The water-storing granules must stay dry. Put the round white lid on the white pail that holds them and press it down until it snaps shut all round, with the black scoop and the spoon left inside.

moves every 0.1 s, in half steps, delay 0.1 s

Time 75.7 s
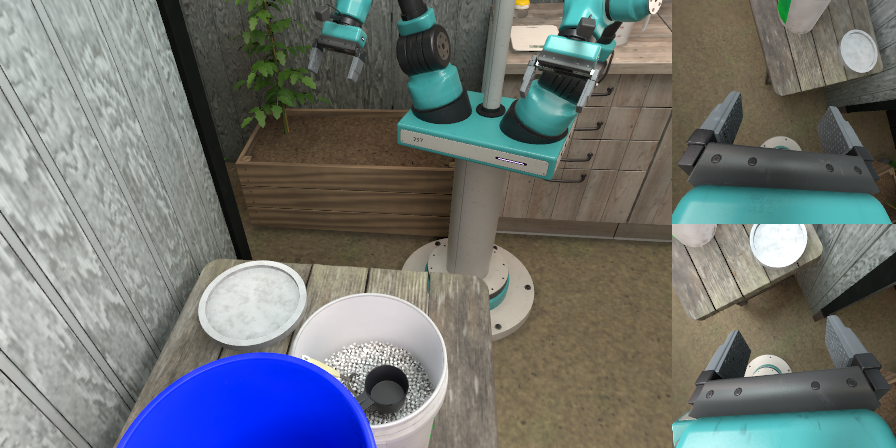C542 R488633523463575445412492547094 L594626460457570443416493554094

hold
L490506497
L473516491500500500495
L452528483497502501500
L432540477497504501497
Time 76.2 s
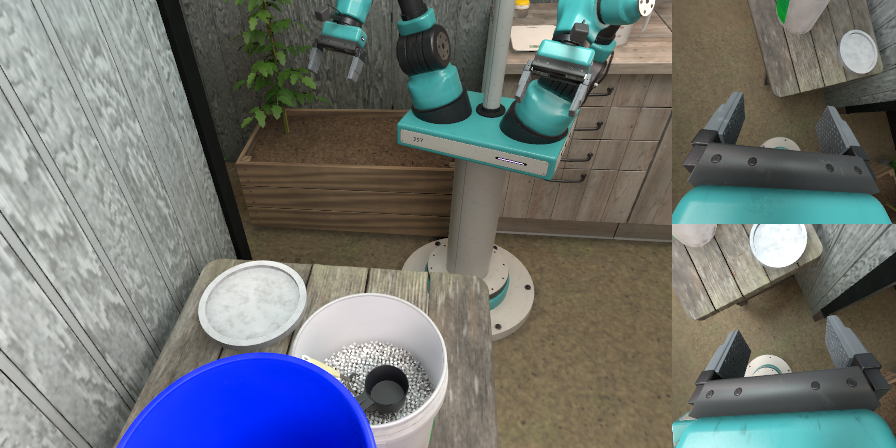C542 R488633523463575445412492548094 L588629458457569442417493555089

L419546471497504501500
L415550471497502501496
L411552469497502501500
L411552469497502501496
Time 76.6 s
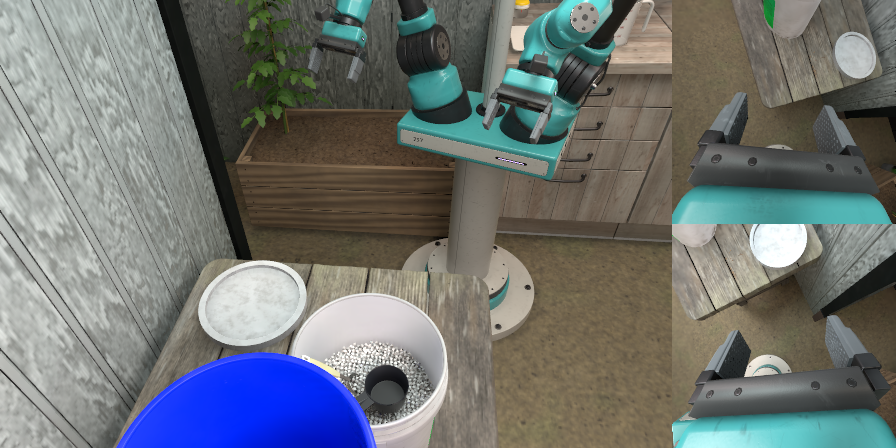C542 R488633523463575445412491548094 L570640451455568442418494557082

L413552470497502501500
L413550470496502502497
L414550468496504502500
L416550469496504500496
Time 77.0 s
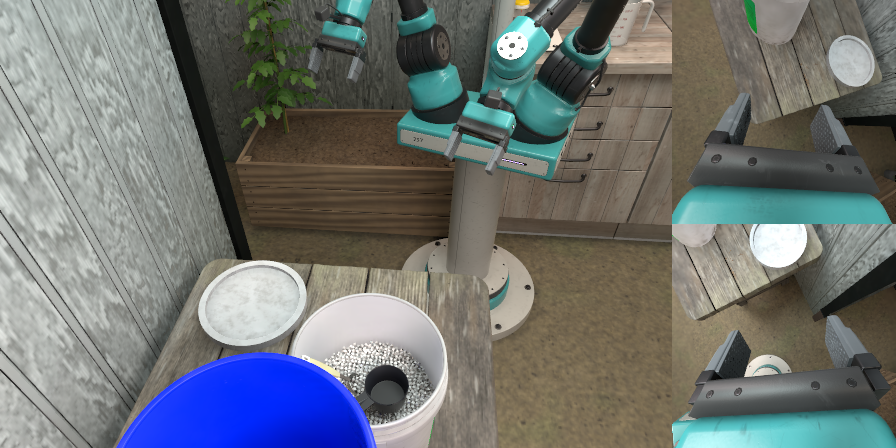C542 R488633523463575445412491548094 L553650445453566442419494559075

L413550470496502500500
L414550468497502501497
L412552467497502501500
L416550469496502502496
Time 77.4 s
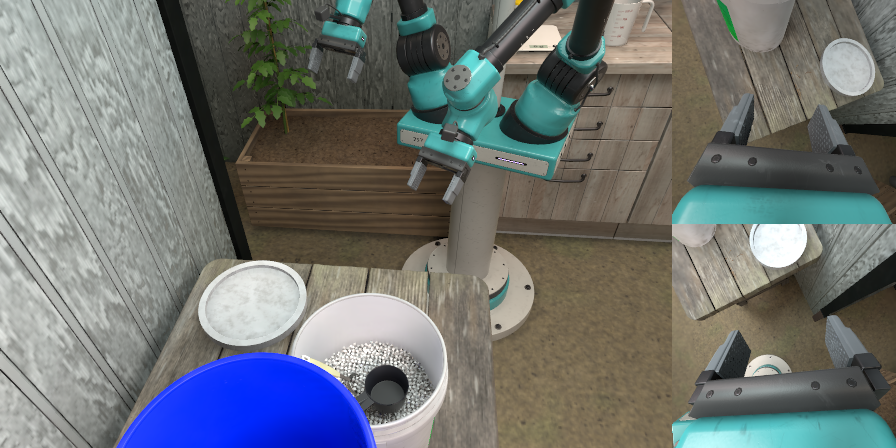C542 R488633523463575445412491548094 L533661438451565441421495561068

L412550467495502501500
L414548468495502501497
L413550470
L414550468497504501496
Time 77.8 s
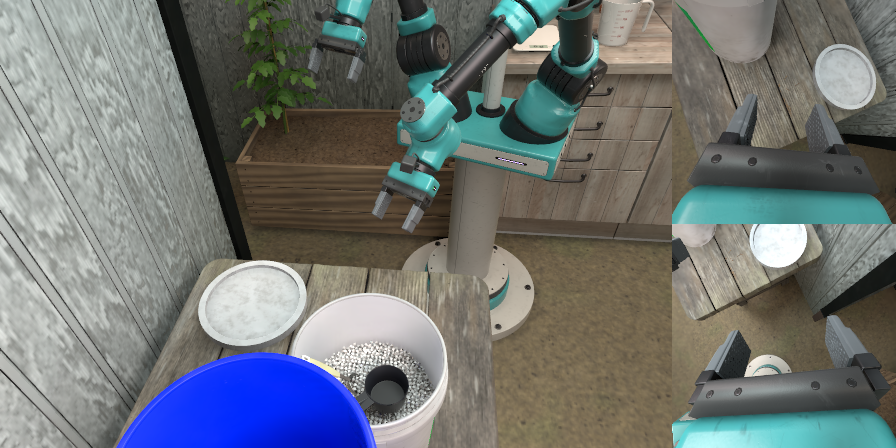C542 R488633523463575445412491548094 L514673431449562440422496562061

L413552466495504501500
L415550467495502501497
L414550468496502502500
L415548467496502502496
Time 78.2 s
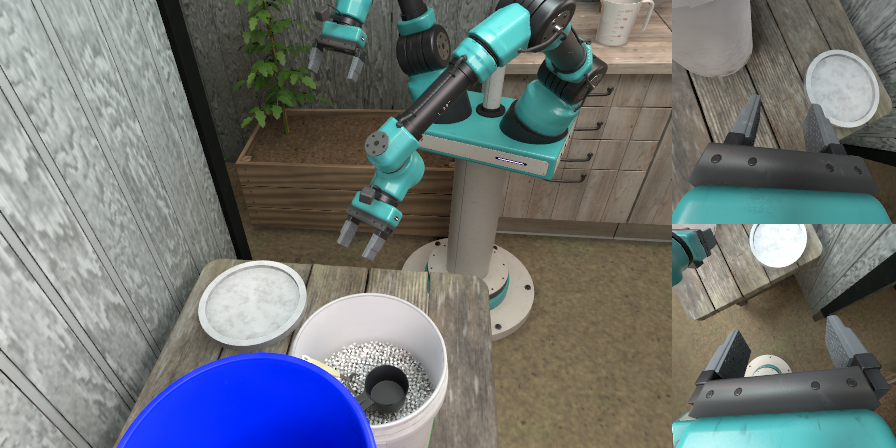C542 R488633523463575445412491548094 L495684424448561440423498564054

L413550466497504501500
L416550465496504502495
L416554465496504502500
L417554468495504501494
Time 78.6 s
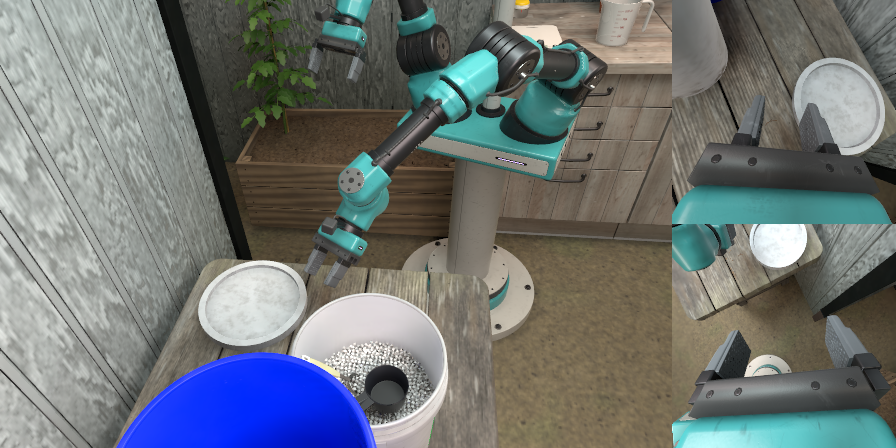C542 R488633523463575445412491548094 L473697417446559440425499566045

L425558466495504501500
L436564467496502502495
L456560472
L476550481498502503500
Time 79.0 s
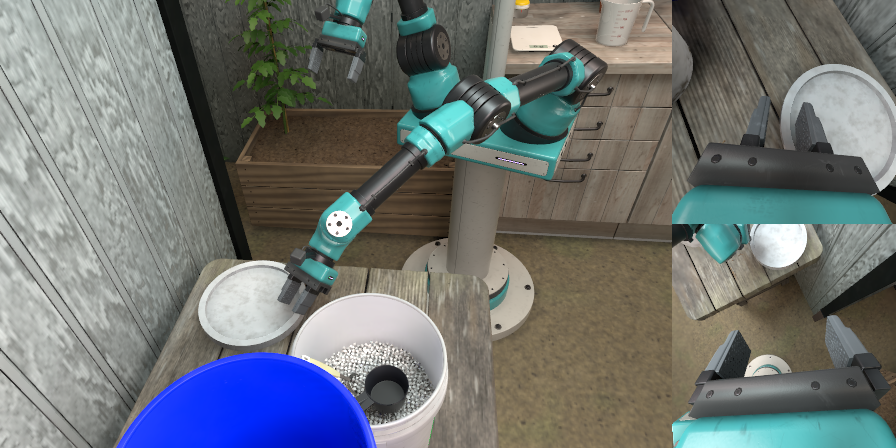C542 R488633523463575445412491548094 L459711411445557440426500568034

L491530488
L500512493
hold
hold
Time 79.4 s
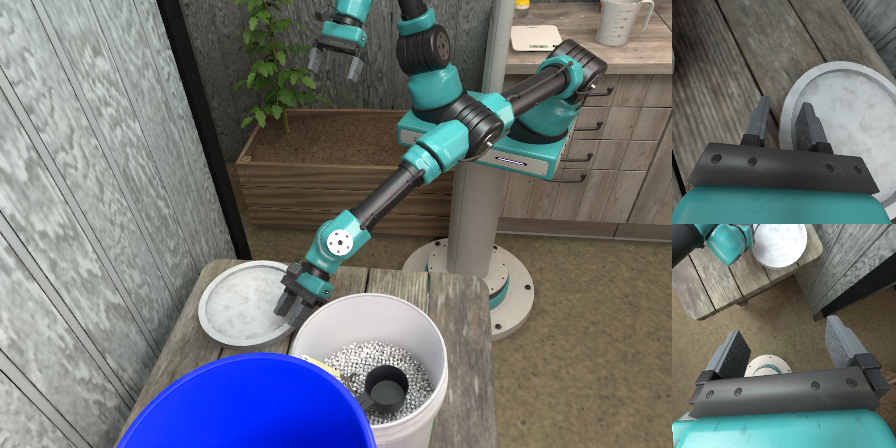C542 R488633523463575445412492548094 L458715409443556440427499568034

hold
L498502499
L494504499
L491506499
L491504499
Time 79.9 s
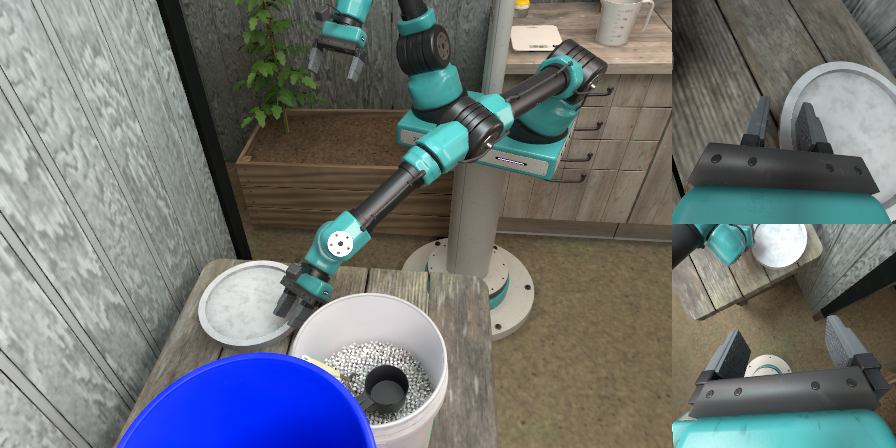C542 R488633523463575445412492548094 L457716409443556440427499568034

L491506499498502499500
L491506499
L492506498
L491506499
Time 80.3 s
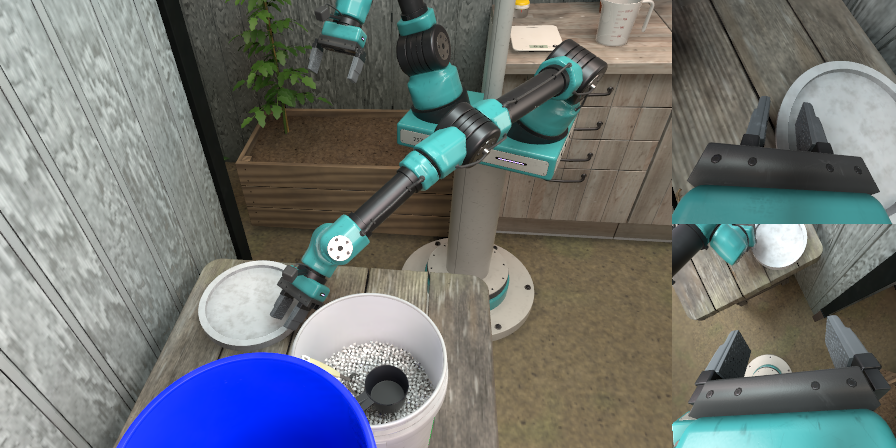C542 R488633523463575445412492548094 L456717409443556440427500569034

L491508499
L493508500
L497508498
L498510499
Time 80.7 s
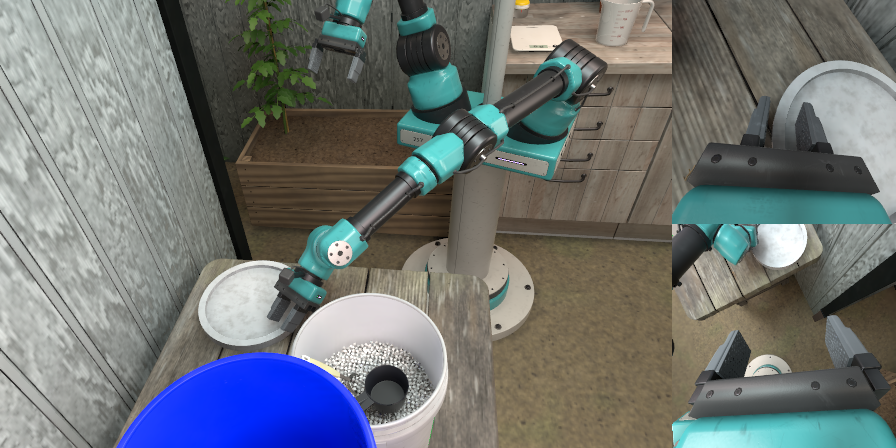C542 R488633523463575445412492548094 L454718409443556440427500569034

L497512501
L497510501
L500510500
L500510500
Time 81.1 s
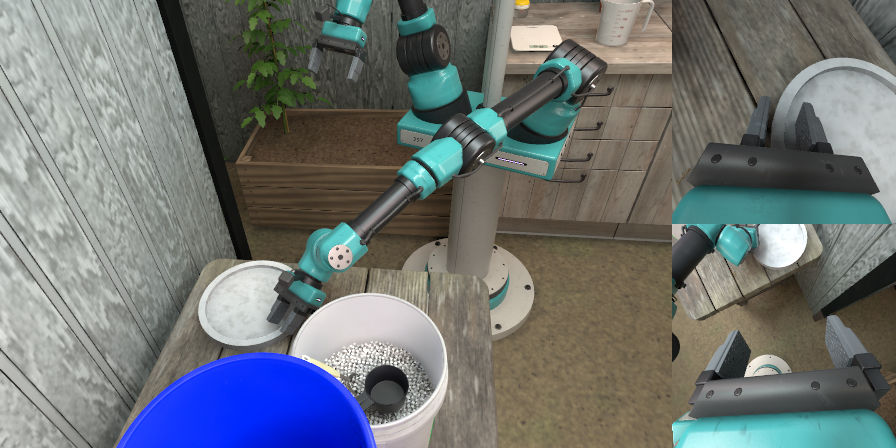C542 R488633523463575445412492548094 L453721409443556440428500569034

L500510500
L500500500
L502500501
hold
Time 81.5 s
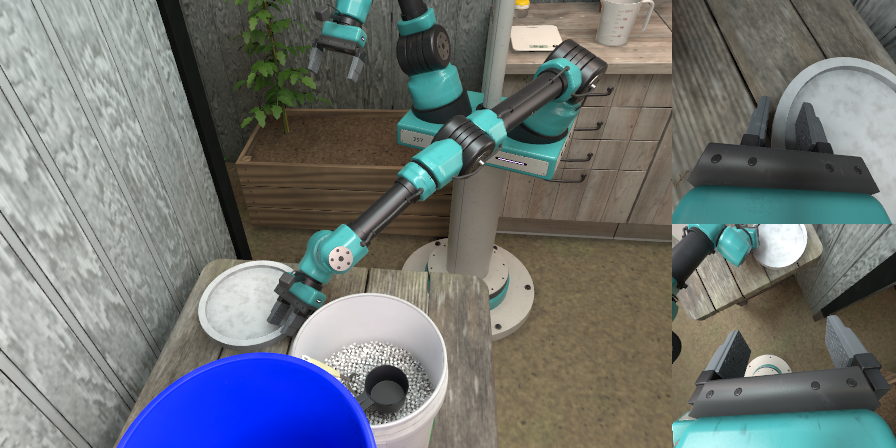C542 R488633523463575445412492548094 L453721409443556440427500569034

hold
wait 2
L500500500500500500466
hold
hold
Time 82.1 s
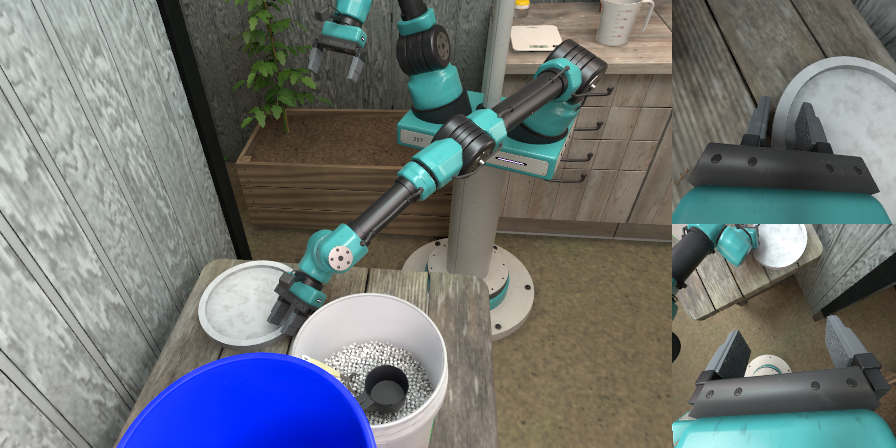C542 R488633523463575445412492548094 L453721409443556440428500569030

hold
hold
hold
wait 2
L505480499500498500500
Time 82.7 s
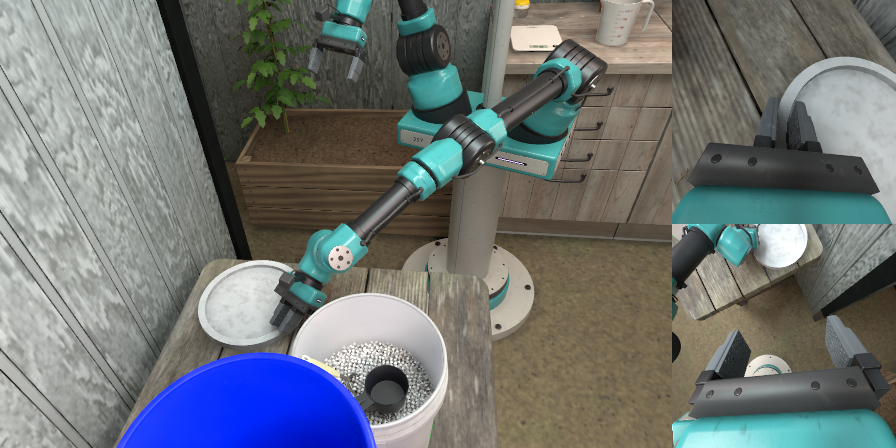C542 R488633523463575445412492548094 L453721409443556440427500569017

L512456495500496500500
L517428491502492501500
L522414490503488499500
L527400490500488500500
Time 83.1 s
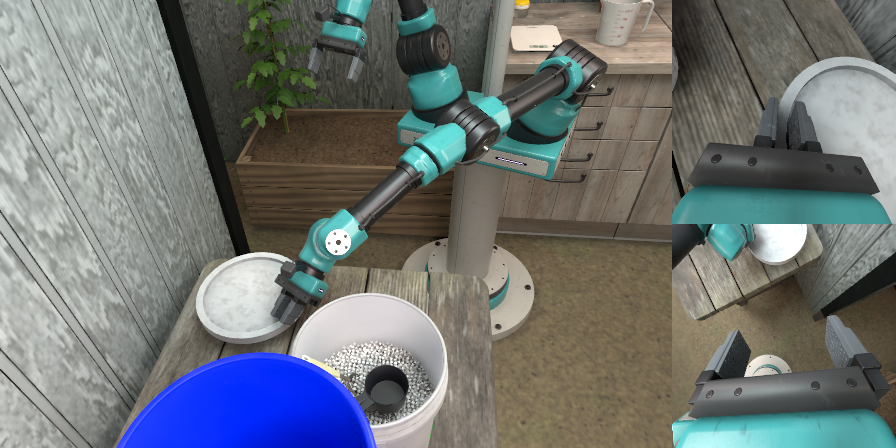C542 R488633523463575445412492548094 L457707407446556437424500565017

L527398490500488500500
L527400490502488501500
L528398488502486501500
L528398488500486500500
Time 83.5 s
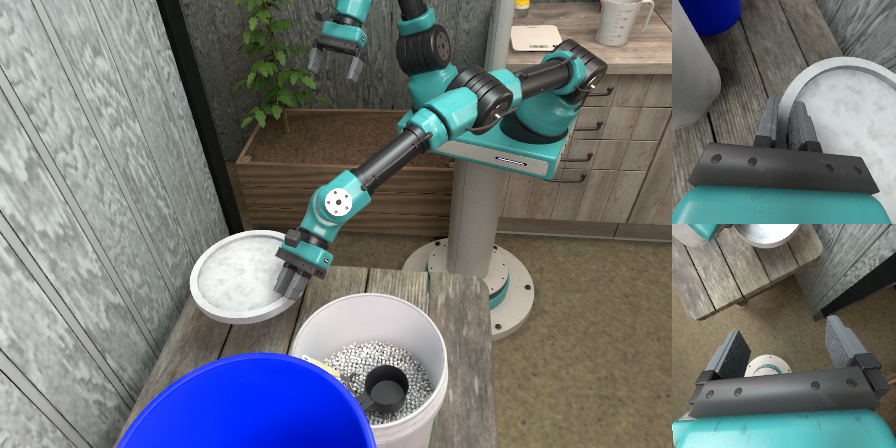C542 R488633523463575445412492547094 L462688405451556433419500558017

L526400487501488498500
L535406479500488500500
L546414469500486500500
L557428457502484501500
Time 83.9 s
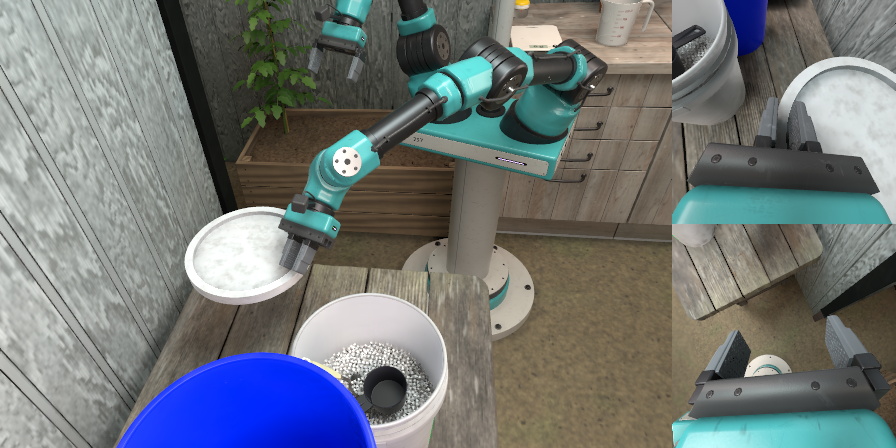C542 R488633523463575445412492547094 L471664400460556427413501549017

L566444446502484501500
L573468438500484500500
L579486432500484500500
L581498429500486500500
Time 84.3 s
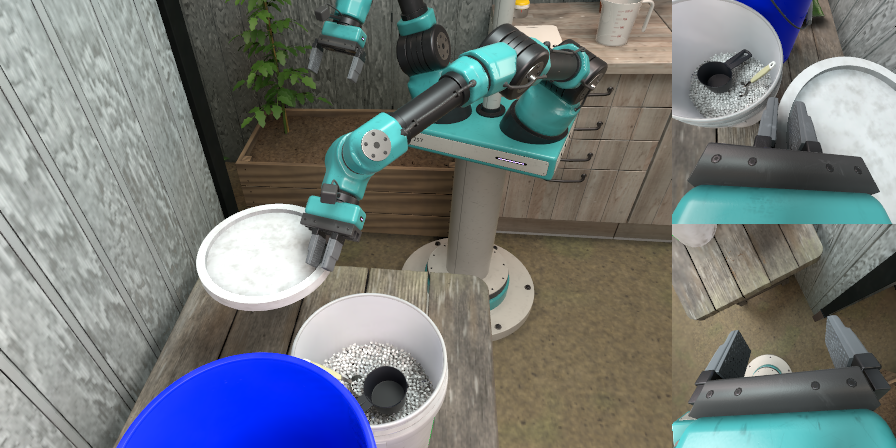C542 R488633523463575445412492547094 L487656387469556423407500537017

L578502430499486502500
L577506431499486502500
L579504428500488500500
L579506428500488500500
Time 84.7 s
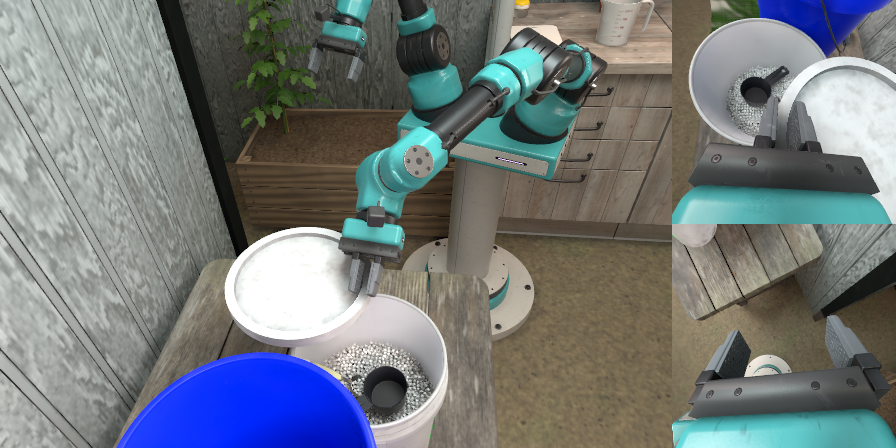C542 R488633523463575445412492547094 L502657374476556421404500529017

L581506429500486500500
L577506431500486500500
L577506431500486500500
L568504440499490502500
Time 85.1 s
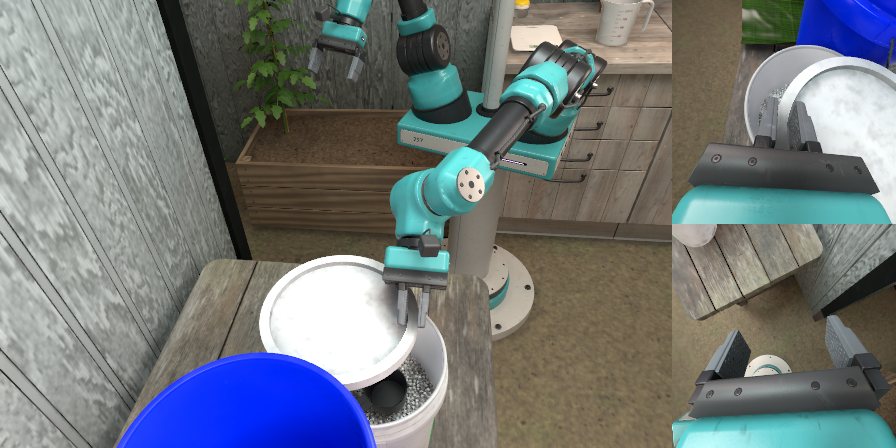C542 R488633523463575445412492547094 L522659356486556419402501518017

L554504451499492502500
L527504465500494500500
L499500478
L492498486
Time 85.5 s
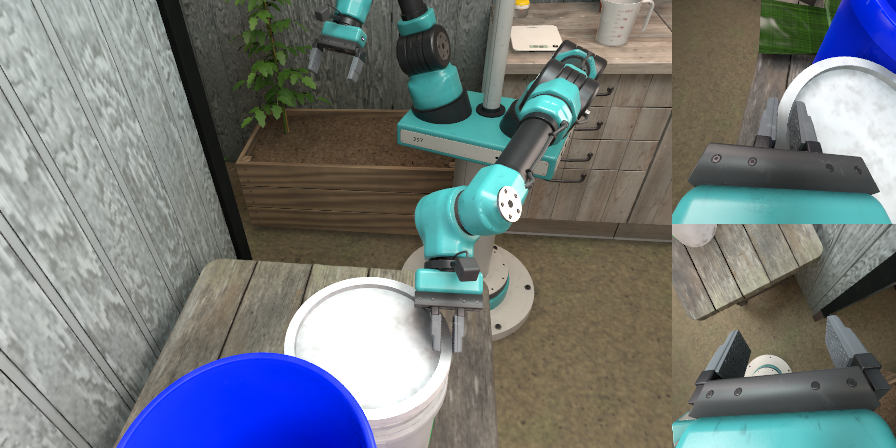C542 R488633523463575445412492548094 L528659348489556418401501514017

L494500490
hold
L500500500
L502498504
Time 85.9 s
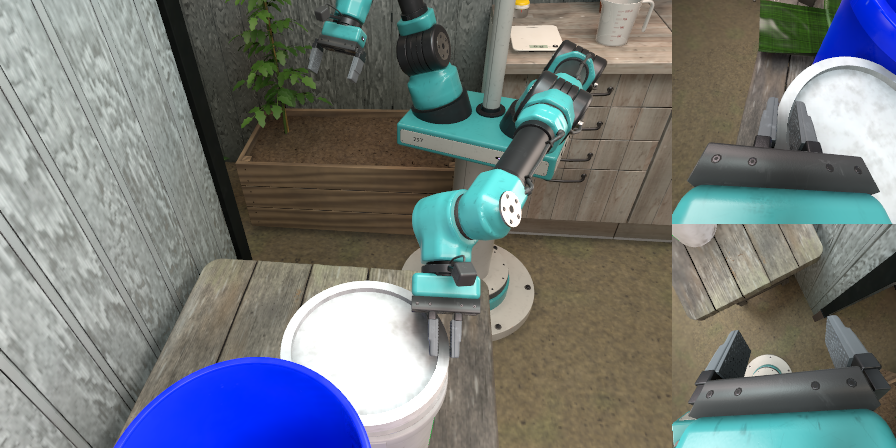C542 R488633523463575445412492548094 L528659347489556418401500514017

L501500505
L502500504
L502500501
hold
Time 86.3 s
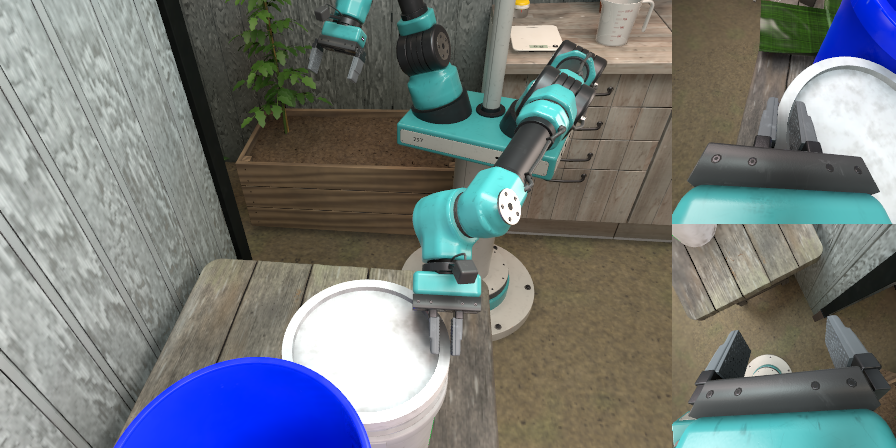C542 R488633523463575445412492548094 L528659347489556418401500514017

hold
hold
hold
hold
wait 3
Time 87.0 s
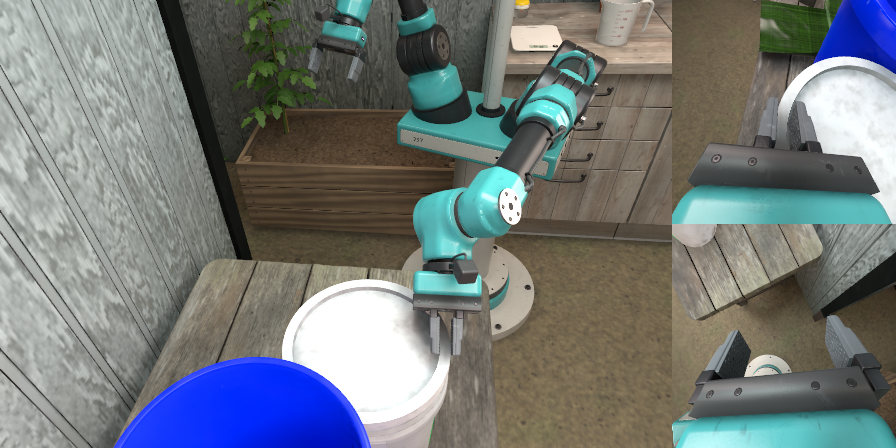C542 R488633523463575445412492548094 L528659347489556418401500514017

L501502498
L503504499
L503508499
L500512500
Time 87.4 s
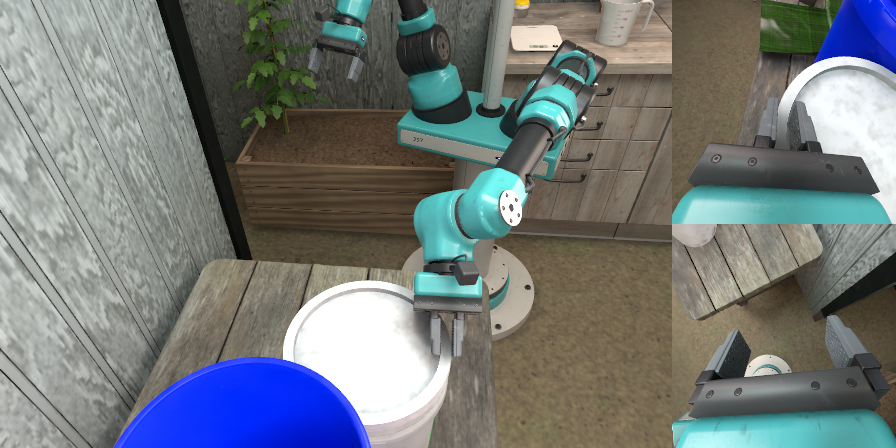C542 R488633523463575445412492548094 L529660347489556418401500514017

L500516500
L500514500
L502508501
L502504501
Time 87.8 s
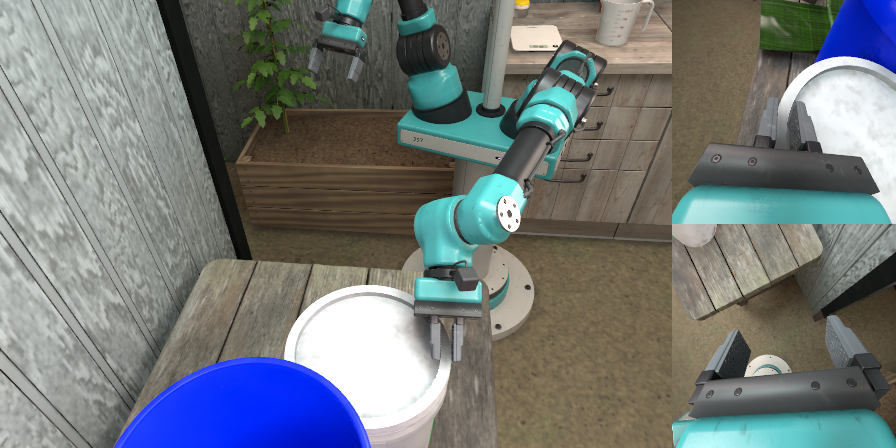C542 R488633523463575445412492548094 L529663347489556418401500514017

L499500502
L497502501
hold
L497502498
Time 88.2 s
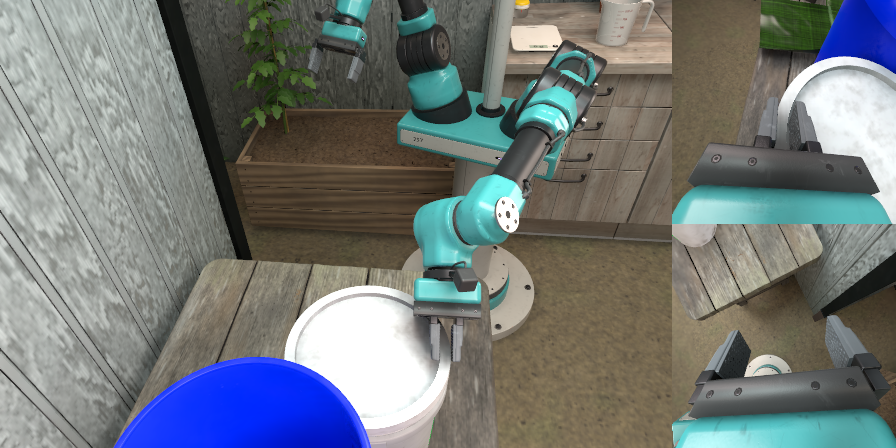C542 R488633523463575445412492548094 L529663347489556418401500514017

L498500496
L499502497
L501502498
L503504499
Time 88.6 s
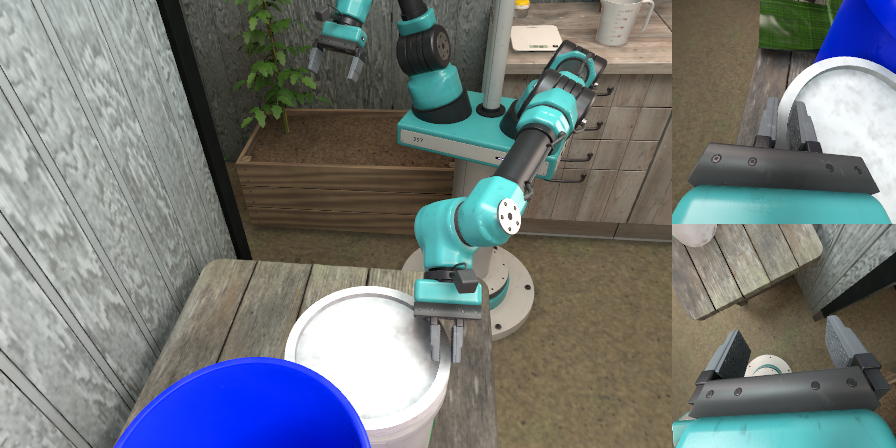C542 R488633523463575445412492548094 L529663347488556418401500514017

hold
L501502503
hold
L496500502
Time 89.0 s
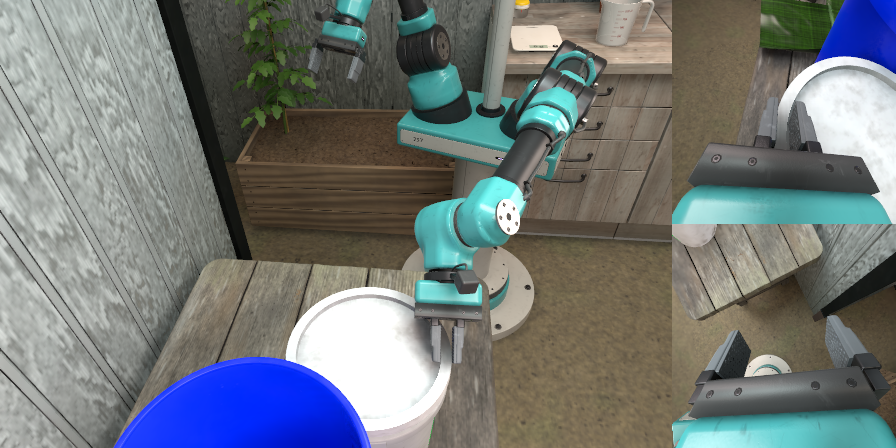C542 R488633523463575445412492548094 L529664347489556418401500514017

L496502500
L497502498
L498504499
L500506500
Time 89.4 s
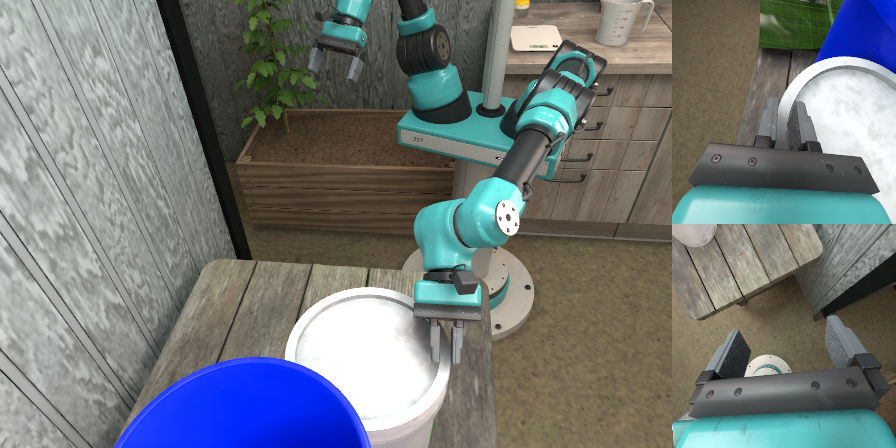C542 R488633523463575445412492547094 L529664347488556418401500514017

L500506500
L500502500500500500512
hold
hold
hold
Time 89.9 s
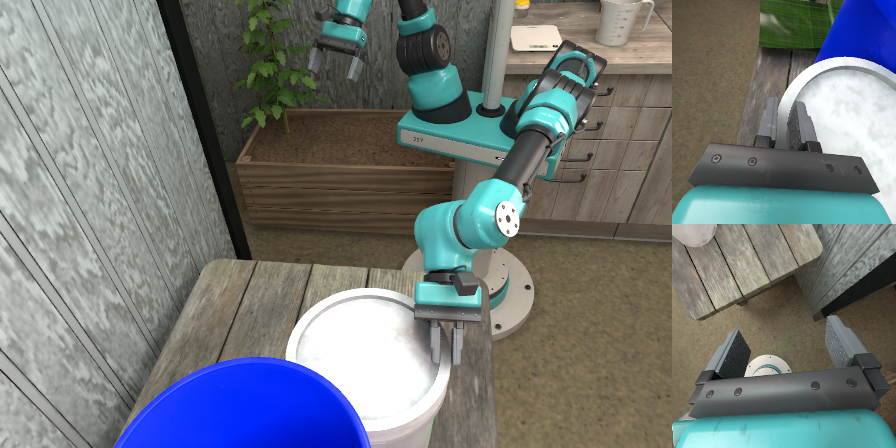C542 R488633523463575445412492548094 L529665347488556418401500514017

hold
hold
L500502500
hold
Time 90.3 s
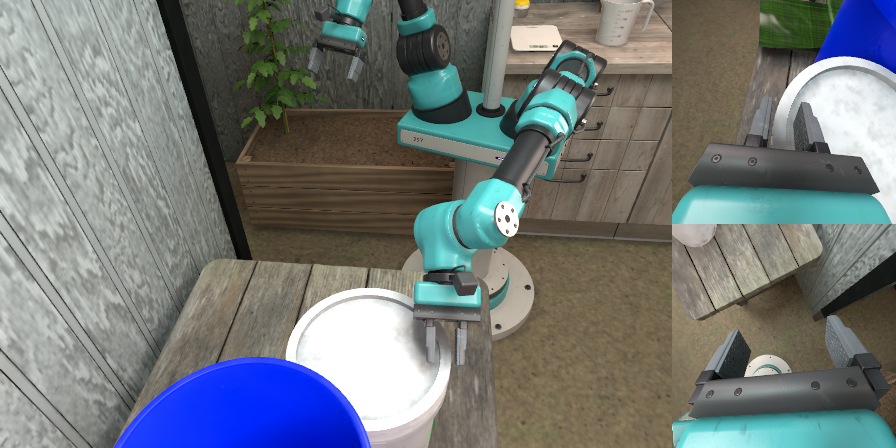C542 R488633523463575445412492548094 L529665347488556418401500514029

L500498500
L498482499
L492464502500502500490
L467468513500512500500
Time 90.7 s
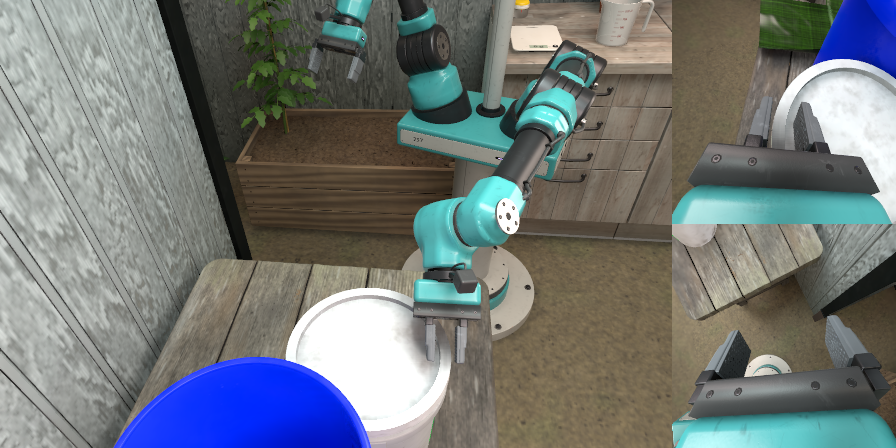C542 R488633523463575445412492548094 L528662347488556418401500514029

L438484524500522500483
L419498532500528500500
L413502535499532502489
L423506529499528502500
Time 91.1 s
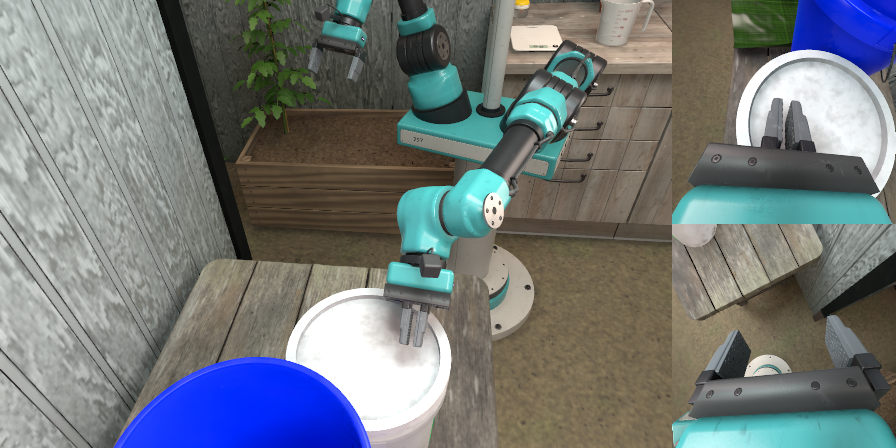C542 R488633523463575445412492548094 L512659354472556422406500534000

L440508523500522500500
L463516516500514500500
L484520507
L495516501
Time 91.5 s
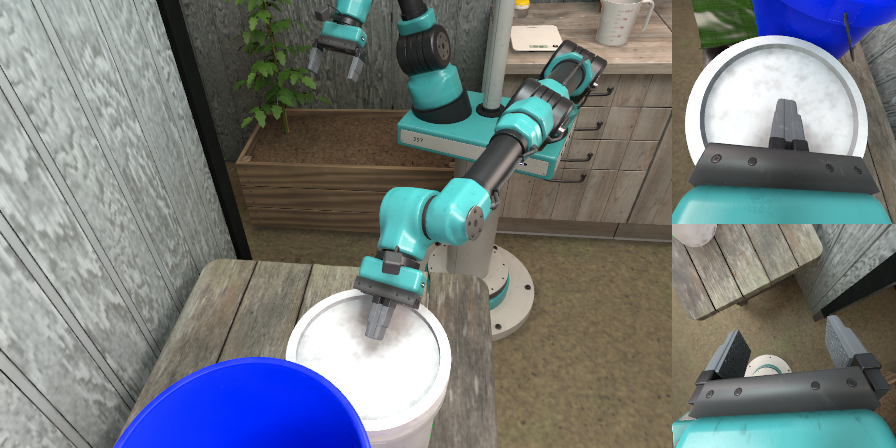C542 R488633523463575445412492548094 L503663357464556426410500544000

hold
hold
hold
hold
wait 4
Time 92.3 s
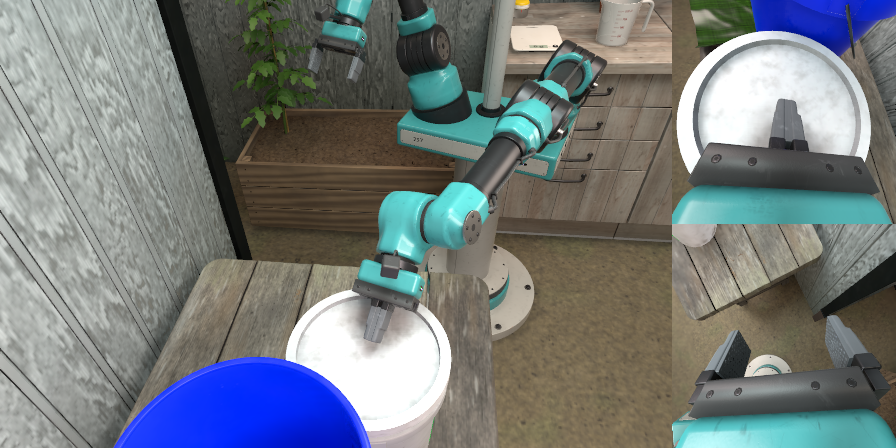C542 R488633523463575445412492548094 L503663358464556426410500544000

hold
L500502500
L500506500
L500510500
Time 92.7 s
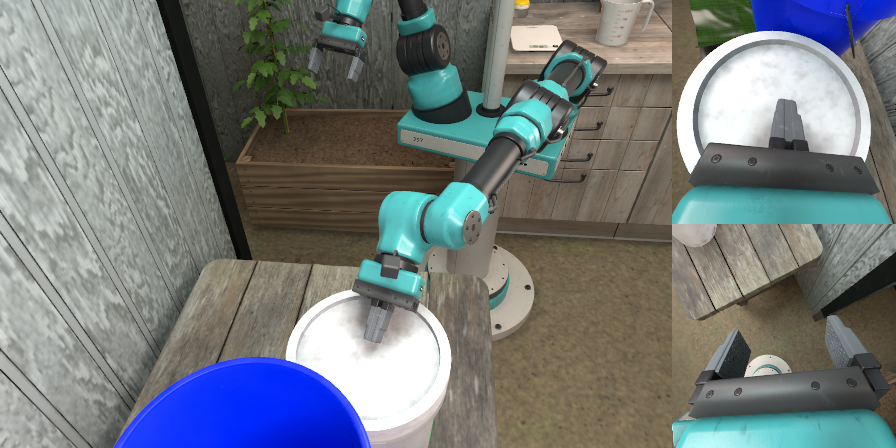C542 R488633523463575445412492548094 L503663358464556426410500544000

L501512498
L501510498
L500512500
L500516500
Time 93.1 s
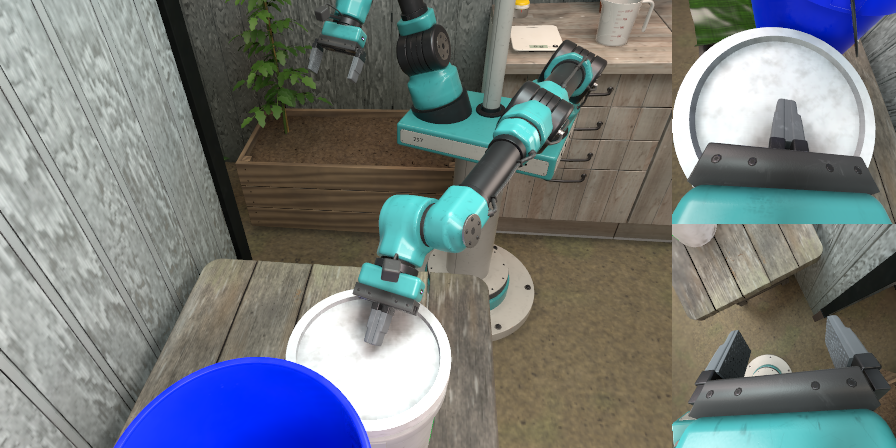C542 R488633523463575445412492548094 L503665357464556425410500544000

L500522500
L500526500
L500530500
L500534500
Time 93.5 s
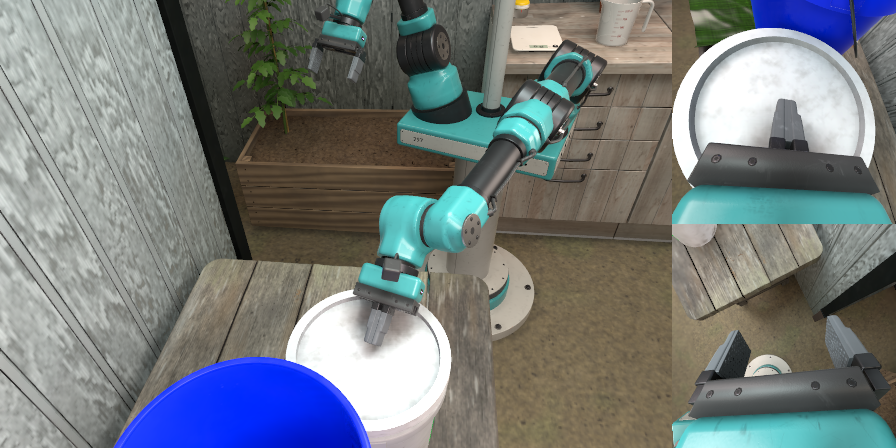C542 R488633523463575445412492548094 L503665357463555425410500544000

L500538500
L500544500
L500548500
L500502500503500499500
